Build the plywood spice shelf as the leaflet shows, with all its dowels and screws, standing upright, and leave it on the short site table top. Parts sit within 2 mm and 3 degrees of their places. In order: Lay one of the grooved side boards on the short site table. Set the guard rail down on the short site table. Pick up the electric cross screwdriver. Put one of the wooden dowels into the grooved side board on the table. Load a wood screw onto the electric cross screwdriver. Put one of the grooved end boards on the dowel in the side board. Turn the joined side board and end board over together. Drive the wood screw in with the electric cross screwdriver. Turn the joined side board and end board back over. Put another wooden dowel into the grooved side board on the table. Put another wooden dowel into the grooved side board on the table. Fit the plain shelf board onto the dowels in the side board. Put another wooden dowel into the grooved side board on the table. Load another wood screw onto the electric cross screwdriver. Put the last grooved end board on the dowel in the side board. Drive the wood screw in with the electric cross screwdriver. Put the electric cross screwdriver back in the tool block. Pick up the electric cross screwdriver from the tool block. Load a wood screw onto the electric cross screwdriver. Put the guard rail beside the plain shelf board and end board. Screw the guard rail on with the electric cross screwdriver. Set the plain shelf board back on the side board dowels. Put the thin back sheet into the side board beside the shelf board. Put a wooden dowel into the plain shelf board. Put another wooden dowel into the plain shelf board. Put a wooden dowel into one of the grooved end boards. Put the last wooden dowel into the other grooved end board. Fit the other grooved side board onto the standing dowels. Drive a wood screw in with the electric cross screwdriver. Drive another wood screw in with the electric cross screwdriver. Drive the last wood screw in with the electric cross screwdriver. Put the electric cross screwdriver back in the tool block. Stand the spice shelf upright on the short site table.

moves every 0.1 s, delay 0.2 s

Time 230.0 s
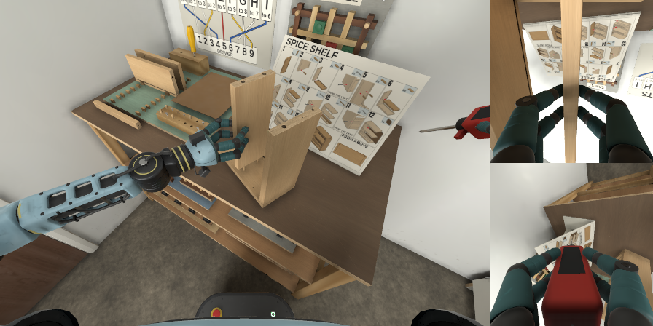C552 R600549311500576564436549441029t519478629i519524630m481526630r481475630e627563230 L497584341584500555445500584010t518513630i519487631m481487631r481513631e387580268 E500552

Ri501448456m501446455r501554457 L500509499501501499500
Ri501448456m501446455r501554457 L500510499t500465477m500549447
Ri501448456m501446455r501554457 L500508499
Ri501448456m501446455r501554457 L499504499
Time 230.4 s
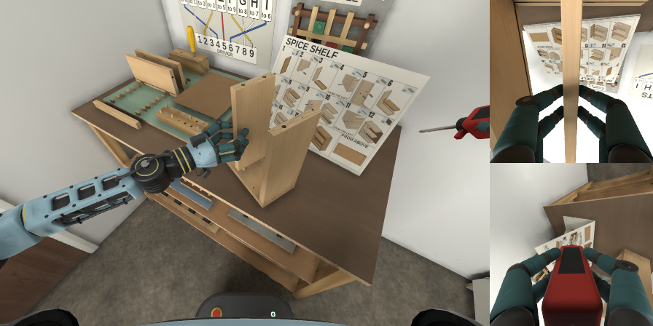C552 R600549311500576564436549441029t519478629i519524630m481526630r481475630e627563230 L497586341584500554446500584010t518513630i519487631m481487631r481513631e388582267 E500552

Ri501448456m501446455r501554457
Ri501448456m501446455r501554457
Ri501448456m501446455r501554457
Ri501448456m501446455r501554457
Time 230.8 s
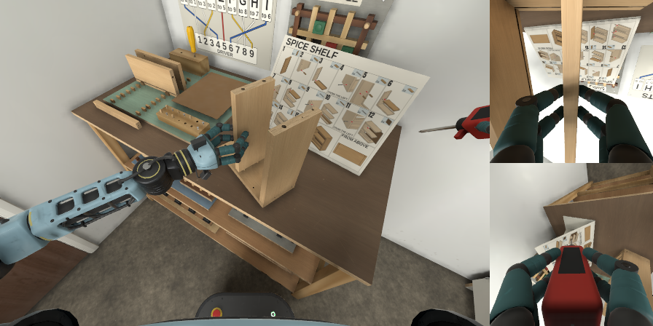C552 R600549311500576564436549441029t519478629i519524630m481526630r481475630e627563230 L497588341584499554446500584010t518513630i519487631m481487631r481513631e389585266 E500552

Ri501448456m501446455r501554457 L500501499
Ri501448456m501446455r501554457 L500504499
Ri501448456m501446455r501554457 L500508499
Ri501448456m501446455r501554457 L500510499
Ri501448456m501446455r501554457 L500511499
Ri501448456m501446455r501554457 L500510499499500500500
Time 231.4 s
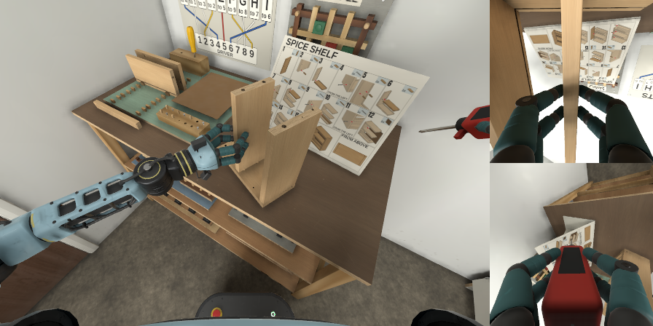C552 R600549311500576565436549441029t519478629i519524630m481526630r481475630e627563231 L497588341584499554446500584010t518513630i519487631m481487631r481513631e390586266 E500552

Ri501448456m501446455r501554457 Lt501464473m500549451
Ri501448456m501446455r501554457
Ri501448456m501446455r501554457
Ri501448456m501446455r501554457
Ri501448456m501446455r501554457 L500506499
Ri501448456m501446455r501554457 L500501499
Ri501448456m501446455r501554457 L500498499t500476486i500538474m500536475r500463475
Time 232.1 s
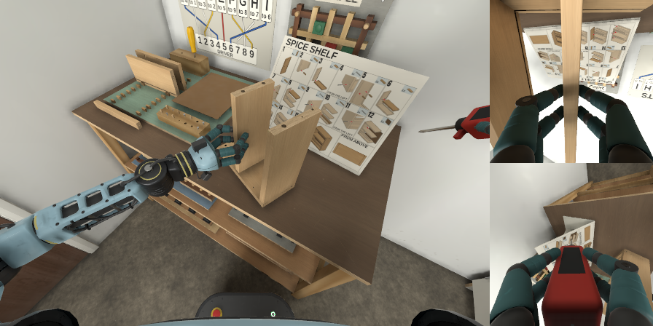C552 R600549311500576565436549441029t519478629i519524630m481526630r481475630e627563231 L497589342584498554446500584010t519513630i519487631m481487631r481513631e390588265 E500552

Ri501448456m501446455r501554457 Lt500495498i500508497m500507497r500493497
Ri501448456m501446455r501554457 Lt500502500i500498500m500498500r500502500
Ri501448456m501446455r501554457 Lt500504500i500496500m500496500r500504500
Ri501448456m501446455r501554457 Lt500506500i500493500m500493500r500507500
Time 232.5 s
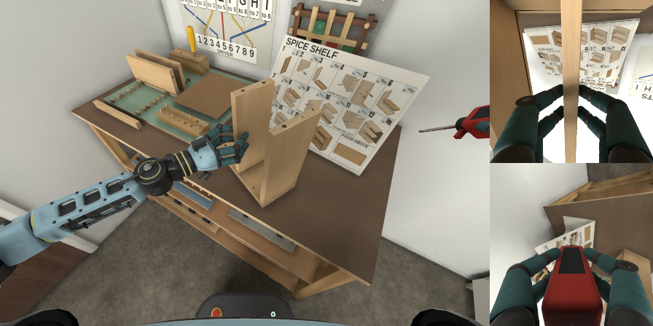C552 R600549311500577564436549441029t519478629i519524630m481526630r481475630e627562230 L497589341584499554446500584011t519514630i519486631m481486631r481514631e390586265 E500552

Ri501448456m501446455r501554457 Lt500507501i500492500m500493500r500507500
Ri501448456m501446455r501554457 Lt500506501i500495500m500495500r500505500
Ri501448456m501446455r501554457 Lt500502501m500498500r500502500
Ri501448456m501446455r501554457 L497498498
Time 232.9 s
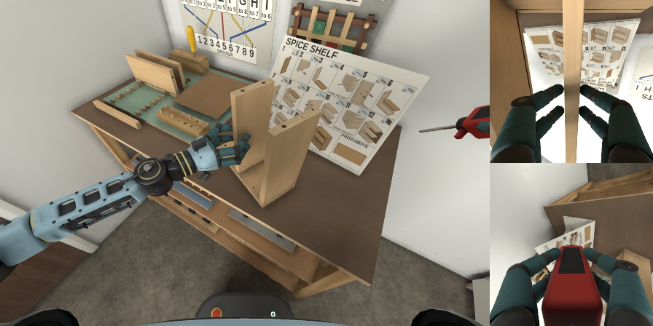C552 R600549311500576564436549441029t519478629i519524630m481526630r481475630e627562230 L497589341584499554446500584021t519519630i519481631m481481631r481519631e389586265 E500552

Ri501448456m501446455r501554457 L493495495
Ri501448456m501446455r501554457 L488491491t500495500i500506500m500505500r500495500
Ri501448456m501446455r501554457 L481486486500501500500
Ri501448456m501446455r501554457 L482476485500504500500t500495500m500505500r500495500
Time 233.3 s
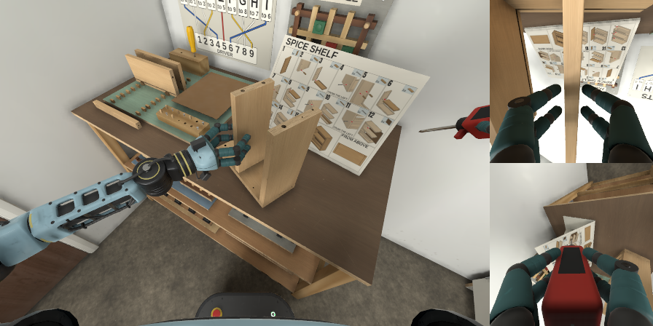C552 R600549311500576564436549441029t519478629i519524630m481526630r481475630e627563230 L497588341584499554446500584028t519522631i519478631m481478631r481522631e389585265 E500552

Ri501448456m501446455r501554457 L493462488500511501500t500494498i500510497m500510497r500490497
Ri501448456m501446455r501554457 L507449492500518503500t500486494i500521490m500521491r500479491e494463522
Ri501448456m501446455r501554457 L514441496498523508500t500500501i500499500m500500501r500500501e499455533
Ri501448456m501446455r501554457 L513440497495522514500m500494502r500504502e504448535
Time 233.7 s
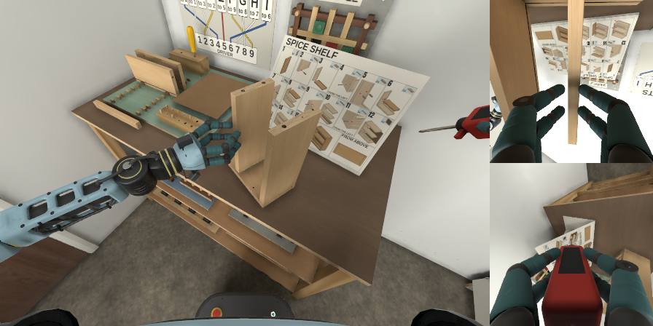C552 R600549311500576565436549441029t519478629i519524630m481526630r481475630e627563231 L492581336586500551449500586016t519517631i519484631m481484631r481516631e384578262 E500552

Ri501448456m501446455r501554457 L505442500493515521500t500507503r500510504
Ri501448456m501446455r501554457 L496446503491507526500r500508503
Ri501448456m501446455r501554457 L486449508491497528500r500504501
Ri501448456m501446455r501554457 L486455515492490526500r500501500
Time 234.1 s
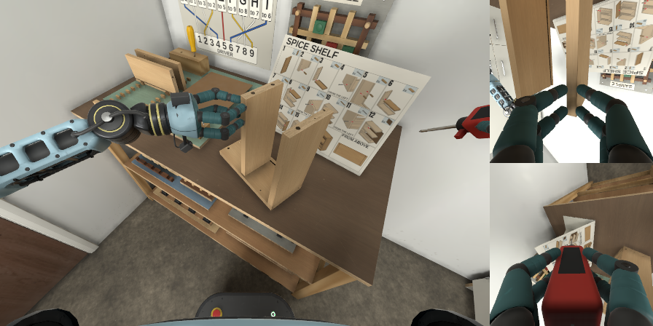C552 R600549311500576564436549441029t519478629i519524630m481526630r481475630e627562230 L496561335595514528472500596014t519516631i519486630m481486630r481516631e384561272 E500552

Ri501448456m501446455r501554457 L501465525494488520500r500498499
Ri501448456m501446455r502554457 L520478531496490513500
Ri501448456m501446455r502554457 L537491534498494507500
Ri501448456m501446455r502554457 L539501529
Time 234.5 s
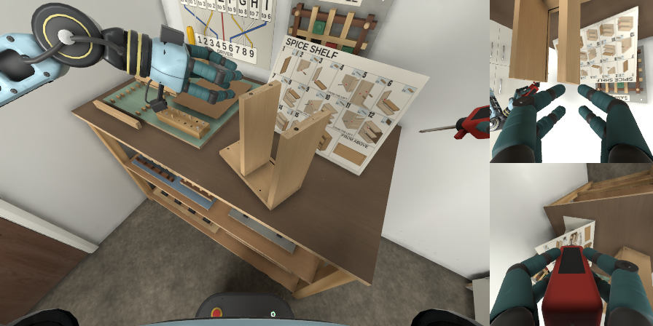C552 R600549311500576565436549441029t519478629i519524630m481526630r481475630e627563231 L493547340584544530466500594017t519516631i519484631m481484631r481519632e387543279 E500552

Ri501448456m501446455r502554457 L528508518
Ri501448456m501446455r502554457 L513509507
Ri501448456m501446455r502554457
Ri501448456m501446455r502554456
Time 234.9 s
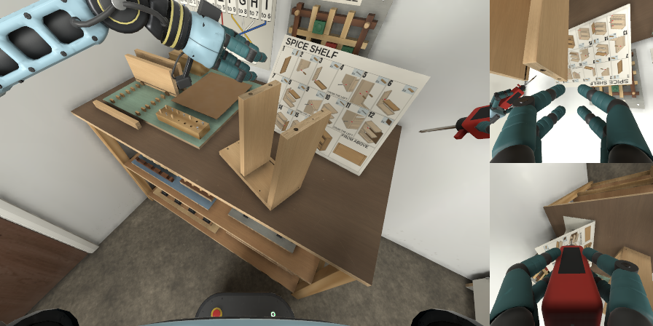C552 R600549311500577564436549441029t519478629i519524630m481526630r481475630e626563230 L504546350579551533462500592017t519516631i519484631m481484631r481517631e399537289 E500552

Ri501448456m501446455r502554456
Ri501448456m501446455r502554457
Ri501448456m501446455r502553457
Ri501448456m501446455r502554457
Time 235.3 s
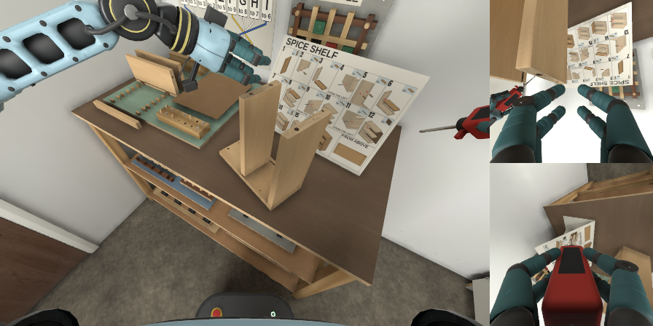C552 R600549311500576565436549441029t519478629i519524630m481526630r481475630e627563230 L505547351580550534461500592017t519516631i519484631m481484631r481517631e400538290 E500552

Ri501448456m501446455r502554457
Ri501448456m501446455r502554457 L498500498
Ri501448456m501446455r502554456
Ri501448456m501446455r502554456 L498500499
Ri501448456m501446455r502554457
Ri501448456m501446455r502553457
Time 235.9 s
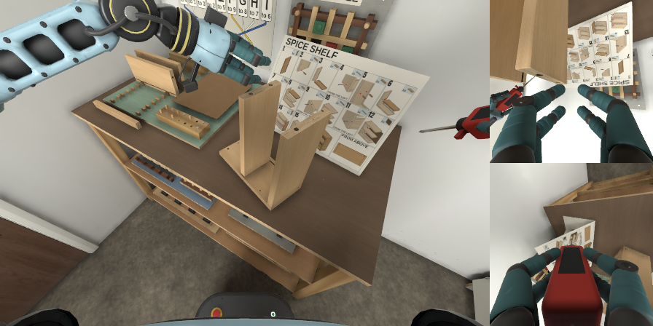C552 R600549311500576564436549441029t519478629i519524630m481526630r481475630e627563230 L505548351580550534461500592017t519516631i519484631m481484631r481517631e400538290 E500552

Ri501448456m501446455r502554457
Ri501448456m501446455r502554457 L499500498
Ri501448456m501446455r502554457 L505504495500498500500
Ri501448456m501446455r502554456 L513510492500495500500
Ri501448456m501446455r502554456 L514512492500495500500
Ri501448456m501446455r502554457 L508512494
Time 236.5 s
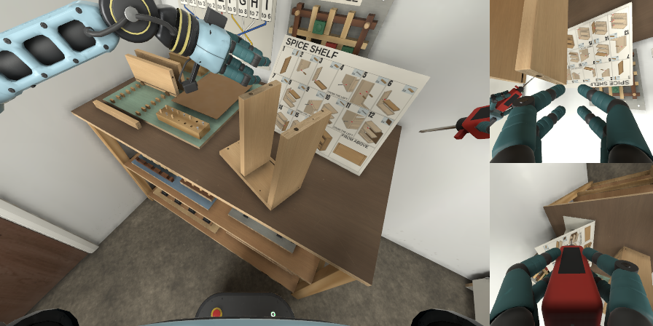C552 R600549311500576564436549441029t519478629i519524630m481526630r481475630e627563230 L505548351580550534461500592017t519516631i519484631m481484631r481517631e400538290 E500552

Ri501448456m501446455r502553457 L503513497
Ri501448456m501446455r502554457 L501514500i500493503
Ri502448456m501446455r502554457 L500515501i500490505
Ri502448456m501446455r502554457 L500515502i500487506
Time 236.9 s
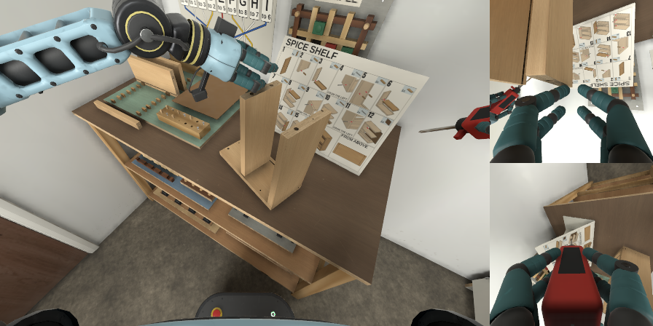C552 R600549311500576565436549441029t519478629i519524630m481526630r481475630e627563231 L509550349578549538457500590010t519516631i519490628m481484631r481517631e401537291 E500552

Ri502448456m501446455r502554456 L504515505i500485506
Ri502448456m501446455r502554456 L509515509i500483507
Ri502448456m501446455r502554457 L510515509i500482507
Ri502448456m501446455r502553457 L508516507i500480508
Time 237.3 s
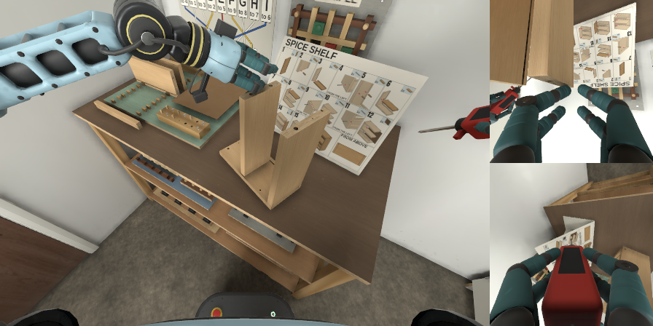C552 R600549311500576565436549441029t519478629i519524630m481526630r481475630e627563232 L509550350579549538457500590009t519516631i519492627m481484631r481517631e401537292 E500552

Ri502448456m501446455r502554457 L498516500i500479508
Ri502448456m501446455r502554457 L488517492i500477508
Ri502448456m502446455r502554457 L486516491i500476508
Ri502448456m502446455r502554457 Li500475508
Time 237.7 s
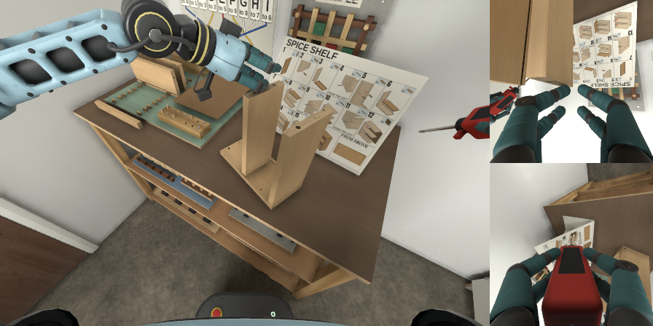C552 R600549311500576565436550441029t519478629i519524630m481526630r481475630e627563232 L510550351579549538457500590010t519516631i519491627m481484631r481517631e403537293 E500552

Ri502448456m502446455r502554457 L504517502499500502500i500474507
Ri502448456m502446455r502554456 L515517510i500472506
Ri502448456m502446455r502554456 L516516511i500471506
Ri502448456m502446455r502554457 Li500470506
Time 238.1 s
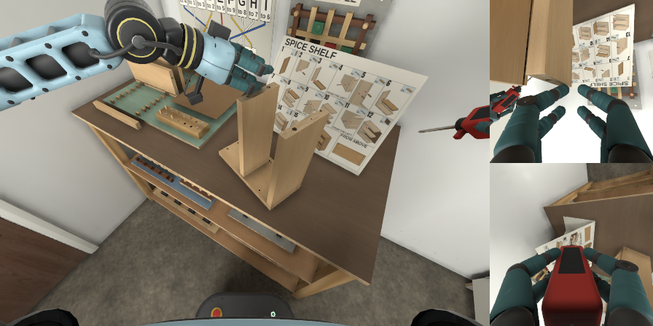C552 R600549311499576565436549441029t519478629i519524630m481526630r481475630e626563231 L507550349579548539456500590011t519516631i519489630m481484631r481517631e398538290 E500552

Ri502448456m502446455r502553457 L502515500i500470505
Ri502448456m502446455r502554457 L491516491i500469505
Ri502448456m502446455r502554457 L489516489i500469505
Ri502448456m502446455r502554457 L494516492i500469505
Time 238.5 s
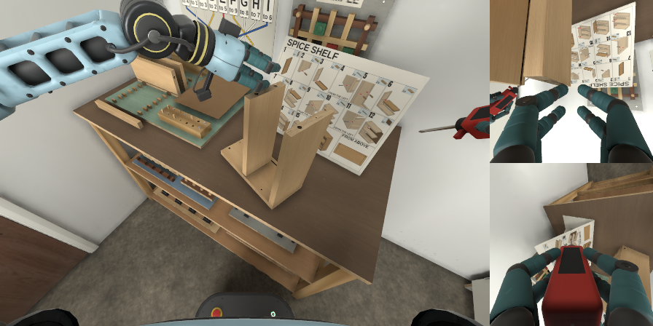C552 R600548311500576565436550441029t519478629i519524630m481526630r481475630e628563232 L511550351579549538456500590012t519516631i519488630m481484631r481517631e403537293 E500552

Ri502448456m502446455r502554457 L505517500i500468505
Ri502448456m502446455r502554456 L515516509
Ri502448456m502446455r502554456 L517516510i500467504
Ri502448456m502446455r502554457
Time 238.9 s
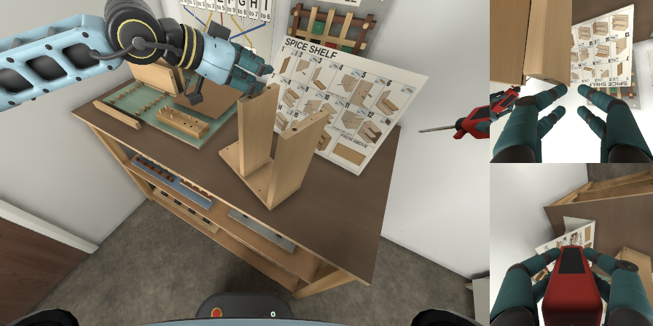C552 R600549311499576565436549441029t519478629i519524630m481526630r481475630e626563231 L507550349579548539456500590014t519516631i519487631m481484631r481517631e398538289 E500552

Ri502448456m502446455r502553457 L503515498i500467504
Ri502448456m502446455r502554457 L491516489
Ri502448456m502446455r502554457 L489516487
Ri502448456m502446455r502554457 L493517490
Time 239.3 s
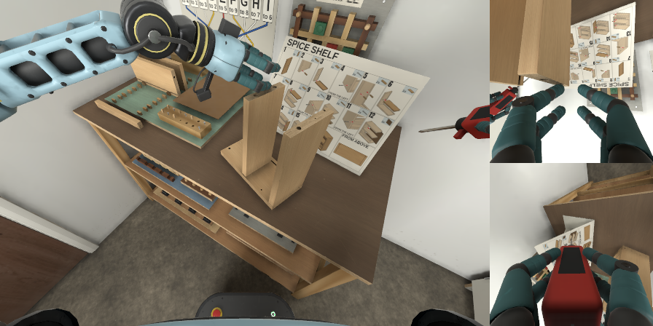C552 R600548311500576565436550441029t519478629i519524630m481526630r481475630e628563231 L510551351579549538456501590018t519516631i519482631m481484631r481517631e403538292 E500552

Ri502448456m502446455r502554456 L504517499i500470503
Ri502448456m502446455r502554456 L516517508i500470503
Ri502448456m502446455r502554457 L518516510
Ri502448456m502446455r502553457
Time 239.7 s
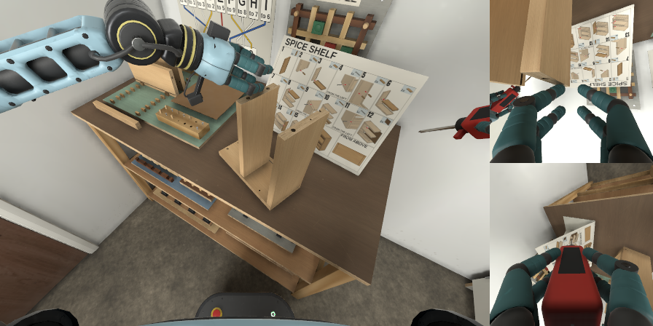C552 R600549311499576564436549441029t519478629i519524630m481526630r481475630e626563231 L506550348579547539455500589017t519516631i519483631m481484631r481517631e398538289 E500552

Ri502448456m502446455r502554457 L502515497
Ri502448456m502446455r502554457 L491516489
Ri502448456m502446455r502554457 L489516487i500473503
Ri502448456m502446455r502554456
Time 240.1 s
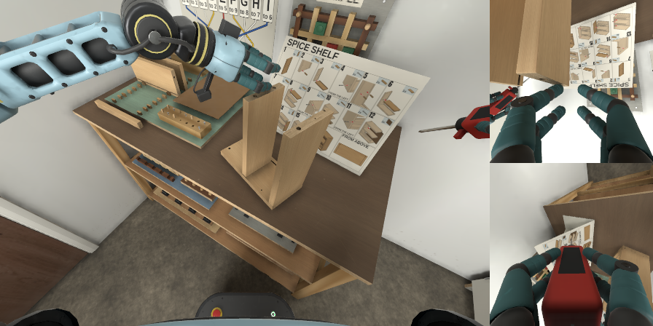C552 R600548311500576565436550441029t519478629i519524630m481526630r481475630e628563231 L510551351579549538456501590019t519516631i519481631m481484631r481517631e403538293 E500552

Ri502448456m502446455r502554456 L503517498i500473503
Ri502448456m502446455r502554456 L515517508i500473504
Ri502448456m502446455r502553457 L518516511
Ri502448456m502446455r502553457 L512515506
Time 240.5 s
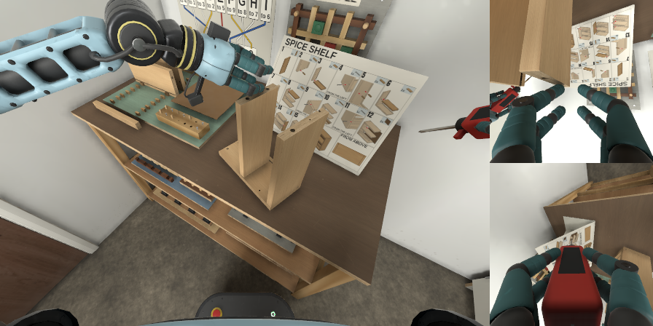C552 R600549311499576565436549441029t519478629i519524630m481526630r481475630e626563231 L507551349579547539455501589018t519516631i519482631m481484631r481517631e398538289 E500552

Ri502448456m502446455r502554457 L501515497i500474504
Ri502448456m502446455r502554457 L490515489
Ri502448456m502446455r502554456 L489516488
Ri502448456m502446455r502554456 Li500475503
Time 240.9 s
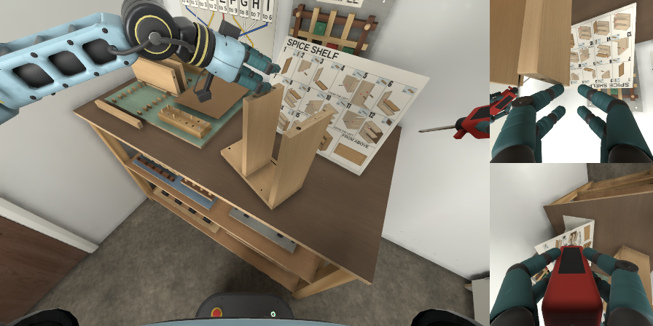C552 R600548311500576565436550441029t519478629i519524630m481526630r481475630e628563232 L510551351579549538456501590018t519516631i519482631m481484631r481517631e403538293 E500552

Ri502448456m502446455r502554456 L503517499
Ri502448456m502446455r502553457 L514516508
Ri502448456m502446455r502553457 L517516510
Ri502448456m502446455r502554457
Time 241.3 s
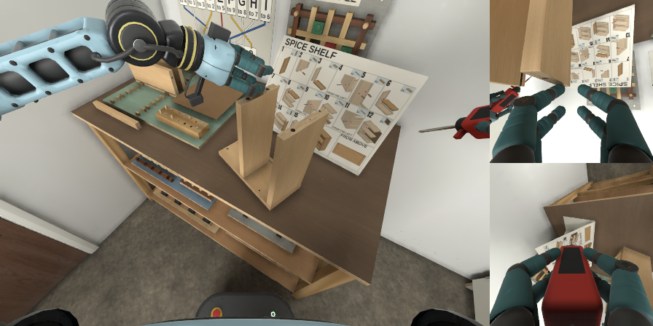C552 R600549311499576565436549441029t519478629i519524630m481526630r481475630e626563231 L507551349579547539455501590017t519516631i519483632m481484631r481517631e398539290 E500552

Ri502448456m502446455r502554457 L501514497
Ri502448456m502446455r502554456 L491515489i500476504
Ri502448456m502446455r502554456 L489516488i500477504
Ri502448456m502446455r502554456
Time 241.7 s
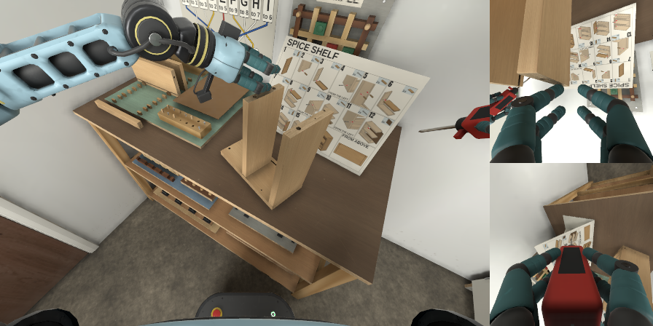C552 R600548311500576565436550441029t519478629i519524630m481526630r481475630e628563231 L510551351579549538456501590019t519516631i519482631m481484631r481517631e403539293 E500552

Ri502448456m502446455r502553456 L502516499
Ri502448456m502446455r502553456 L514516509
Ri502448456m502446455r502553457 L517516511
Ri502448456m502446455r502554457
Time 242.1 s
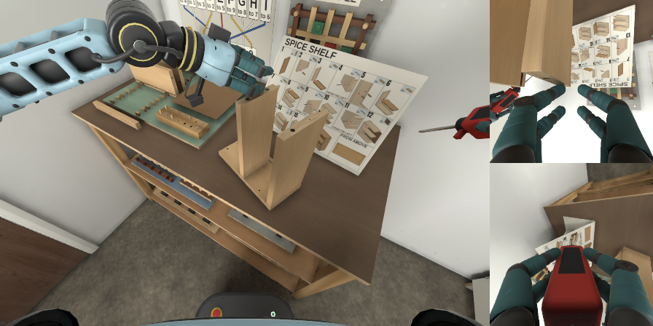C552 R600549311499576565436549441029t519478629i519524630m481526630r481475630e626563231 L507551349579547539455501590016t519516631i519484631m481484631r481517631e398539290 E500552

Ri502448456m502446455r502554457 L501515497
Ri502448456m502446455r502554456 L490516489
Ri502448456m502446455r502554456 L489516488i500477503
Ri502448456m502446455r502554456 L491516490
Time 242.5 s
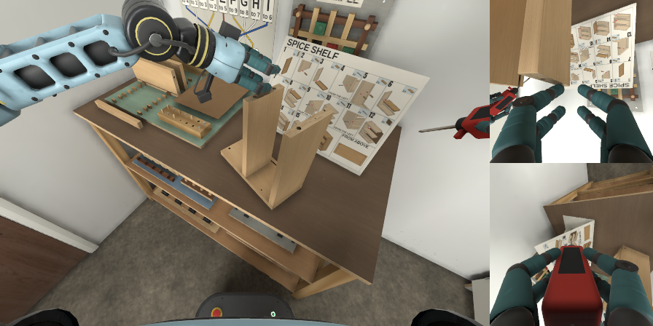C552 R600548311500576565436550441029t519478629i519524630m481526630r481475630e628563232 L510551351579549538456501590018t519516631i519482632m481484631r481517631e403539293 E500552

Ri502448456m502446455r502553456 L498517496
Ri502448456m502446455r502553456 L505517502
Ri502448456m502446455r502553457 L508517504
Ri502448456m502446455r502553457
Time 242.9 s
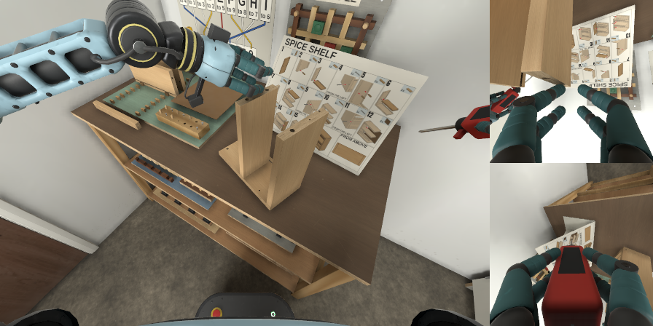C552 R600549311499576565436549441029t519478629i519524630m481526630r481475630e626563231 L506551348579547539456500590017t519516631i519484631m481484631r481517631e397539289 E500552

Ri502448456m502446455r502554457
Ri502448456m502446455r502554456
Ri502448456m502446455r502554456
Ri502448456m502446455r502554456 L501515499
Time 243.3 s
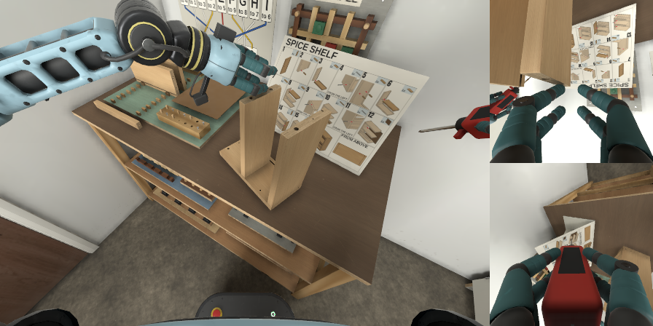C552 R600549311500576565436549441029t519478629i519524630m481526630r481475630e627563231 L509551350579548539456501590017t519516631i519483631m481484631r481517631e400539291 E500552

Ri502448456m502446455r502553456 L505516502
Ri502448456m502446455r502553456 L510516505
Ri502448456m502446455r502553456 L511516506
Ri502448456m502446455r502554457
Ri502448456m502446455r502554457 L500516498i500477504
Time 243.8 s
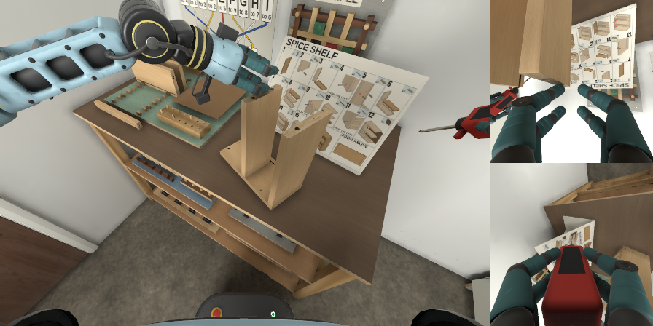C552 R600549311500576565436550441029t519478629i519524630m481526630r481475630e627563231 L510552351579548538456501590018t519516631i519483631m481484631r481517631e402539292 E500552

Ri502448456m502446455r502554456 L490517489
Ri502448456m502446455r502554456 L488517488
Ri502448456m502446455r502554456
Ri502448456m502446455r502553456 L502517500i500477505
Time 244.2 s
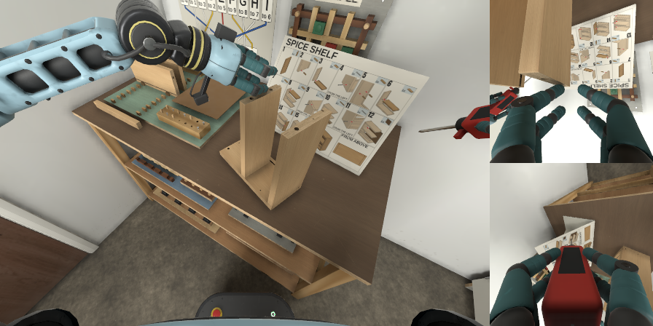C552 R600549311500576565436549441029t519478629i519524630m481526630r481475630e626563231 L508552349579548538456501590017t519516631i519483631m481484631r481517631e400539291 E500552

Ri502448456m502446455r502553456 L514517509
Ri502448456m502446455r502553456 L517517512
Ri502448456m502446455r502554457
Ri502448456m502446455r502554457 L500515498
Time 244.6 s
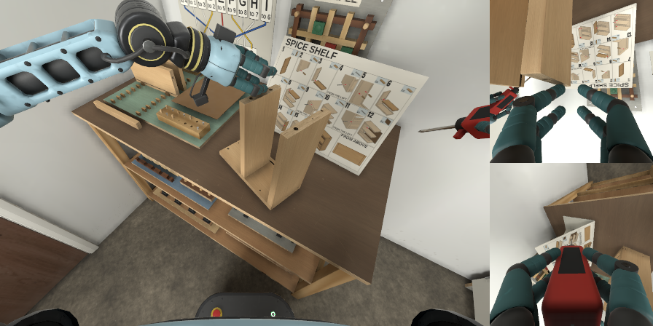C552 R600549311500576565436550441029t519478629i519524630m481526630r481475630e627563231 L509552350579548538456501590017t519516631i519483631m481484631r481517631e400540292 E500552

Ri502448456m502446455r502554456 L490516490
Ri502448456m502446455r502554456 L488516489
Ri502448456m502446455r502554456 L491517491
Ri502448456m502446455r502553456 L498517496
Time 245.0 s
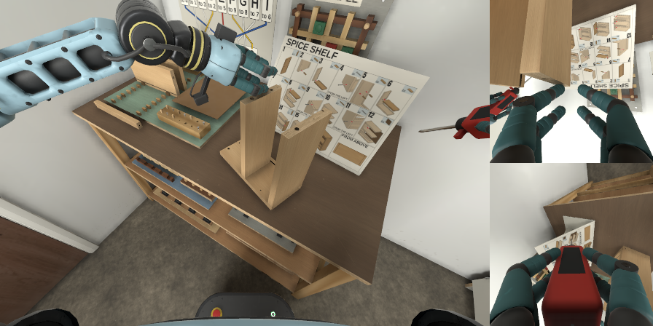C552 R600549311500576565436549441029t519478629i519524630m481526630r481475630e626563231 L508552349579548538456501590017t519516631i519483632m481484631r481517631e400540291 E500552

Ri502448456m502446455r502553456 L505517502
Ri502448456m502446455r502553456 L507517504
Ri502448456m502446455r502554457
Ri502448456m502446455r502554457
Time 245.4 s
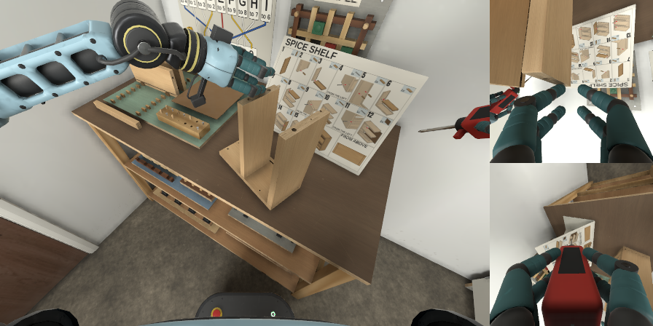C552 R600549311500576565436549441029t519478629i519524630m481526630r481475630e627563231 L508552349579547539456501590017t519516631i519484632m481484631r481517631e399540290 E500552

Ri502448456m502446455r502554456 Li500477503
Ri502448456m502446455r502554456 L501516500
Ri502448456m502446455r502554456
Ri502448456m502446455r502553457 L499501500500500500500
Ri502448456m502446455r502553457 L500503500500500501500
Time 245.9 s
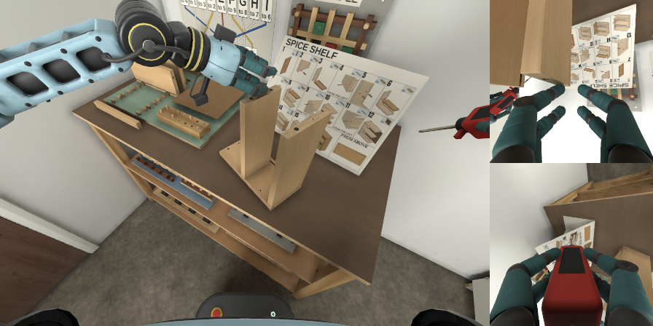C552 R600549311500576565436549441029t519478629i519524630m481526630r481475630e627563231 L509552350579548539456501590017t519516631i519483632m481484631r481517631e400540291 E500552

Ri502448456m502446455r502554457 L501507499500501503500
Ri502448456m502446455r502554456 L502503497i500483502
Ri502448456m502446455r502554456 L503496495i500486501
Ri502448456m502446455r502554457 L495489491i500487501
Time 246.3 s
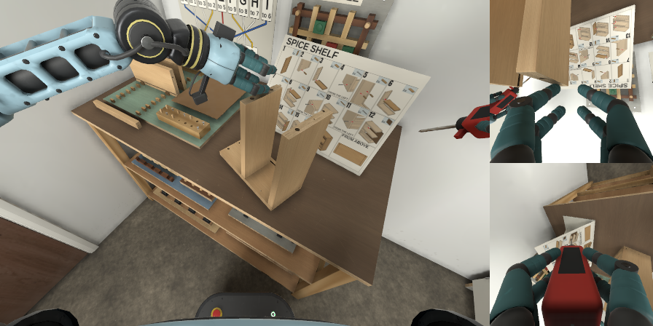C552 R600549311500576564436549441029t519478629i519524630m481526630r481475630e627562230 L509551350579549538456501590024t519516631i519477633m481484631r481517631e401540290 E500552

Ri502448456m502446455r502553457 L485484486i500489501
Ri502448456m502446455r502554457 L473481480i500505499
Ri502448456m502446455r502554456 L466482476i500515498
Ri502448456m502446455r502554456 L467486477i500516497
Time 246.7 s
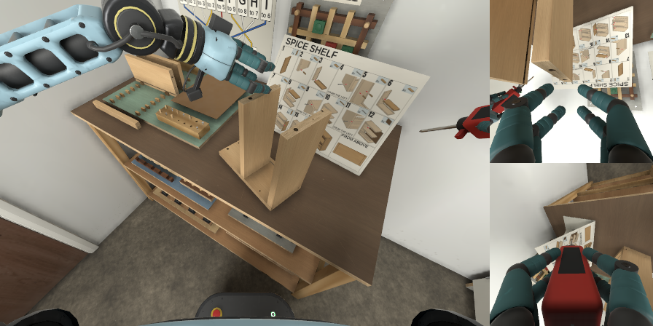C552 R600549311499576564436549441029t519478629i519524630m481526630r481475630e626562230 L506548347578550538456500590034t519516631i519466634m481484631r481517631e399538289 E500552

Ri502448456m502446455r502554457 L473490482
Ri502448456m502446455r502553457 L483494488
Ri502448456m502446455r502554457 L491497494
Ri502448456m502446455r502554457
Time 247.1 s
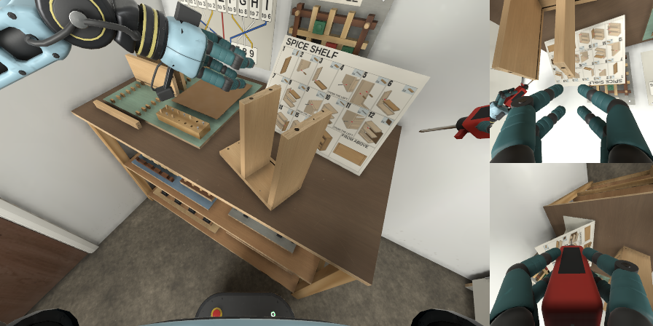C552 R600549311500576564436549441029t519478629i519524630m481526630r481475630e627563230 L496543340578550538456500590019t519516631i519482631m481484631r481517631e391539282 E500552

Ri502448456m502446455r502554457 Li500501500
Ri502448456m502446455r502554457
Ri502448456m502446455r502554457
Ri502448456m502446455r502554457 B504506499
Ri502448456m502446455r502554457 B512517497
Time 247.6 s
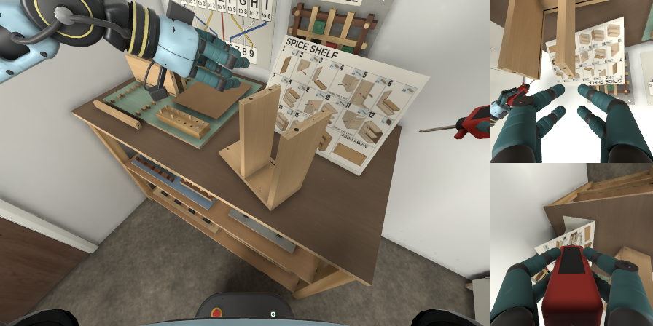C552 R600549311500576564436549441029t519478629i519524630m481526630r481475630e627563230 L495543339578550538456500590017t519516631i519483631m481484631r481517631e389539280 E500552

Ri502448456m502446455r502554457 B521530495
Ri502448456m502446455r502554457 B528539493
Ri502448456m502446455r502554457 B531543492
Ri502448456m502446455r502554457 B529541493
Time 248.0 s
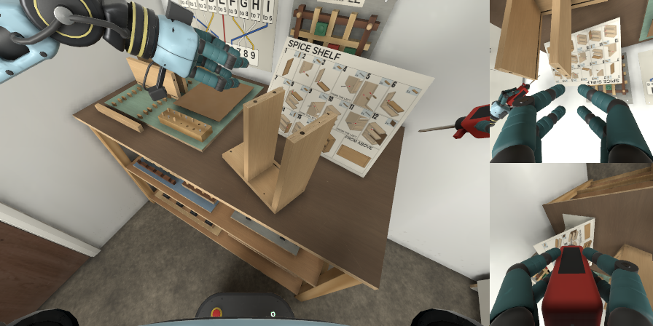C552 R599549311499576565436549441029t519478629i519524630m481526630r481475630e625562232 L494543340578550538456500590017t519516631i519483631m481484631r481517631e387539281 E500552

Ri502448456m502446455r502554457 B524533494
Ri502448456m502446455r502554457 B515521496
Ri502448456m502446455r502554457 B506509498
Ri502448456m502446455r502554457
